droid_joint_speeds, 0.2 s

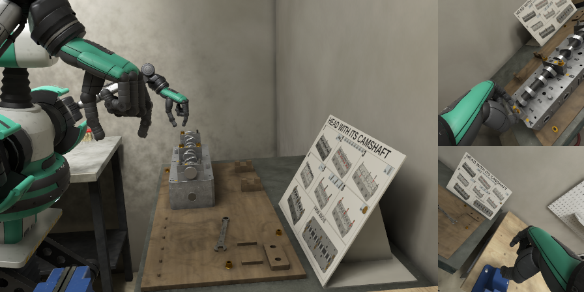R joints 104 87 -39 120 -81 108 -146, 348 -347 1215, 0 0 -100, 100 1 0, 30, tips 15 16 125, 15 78 126, 6 44 74, -10 40 66, -22 39 59. L joints 123 108 -93 95 105 -77 -27, 392 558 1037, 4 -6 -100, -96 27 -5, 8, tips 17 -30 124, 15 -64 125, 6 -43 70, -10 -41 61, -21 -39 56. Torso joints 220. Base. Camera 461 -945 1341, 5 97 -26, 100 -6 -5

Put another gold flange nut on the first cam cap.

[0.00, -0.01, 0.00, 0.00, 0.00, 0.01, 0.00, 0.68, 0.000, 0.000, 0.000, 0.000, 0.000, 0.000, 0.000, 0.000, 0.000, 0.000, 0.000, 0.000, 0.000, 0.000, 0.000, -0.17, 0.38, 0.22, 0.72, -0.73, 0.27, 1.68, 0.91, 0.000, 0.000, 0.000, 0.000, 0.000, 0.000, 0.000, 0.000, 0.000, 0.000, -0.002, 0.006, -0.002, -0.002, 0.006, -0.001, 0.000, 0.000, 0.00]
